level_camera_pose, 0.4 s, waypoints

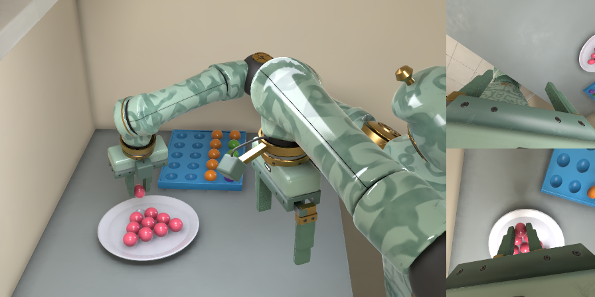R -189 739 1020, -11 96 24, 91 -1 42, 24. L 73 532 636, 0 100 0, -36 0 93, 110. Base. Camera 813, -1 53 85, 100 1 0
R453685505489596524591499542024 L518633409500600500464500593110 B500500500

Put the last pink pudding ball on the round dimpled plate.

R452685503488596524590500544023 L519633409500600500464500593110
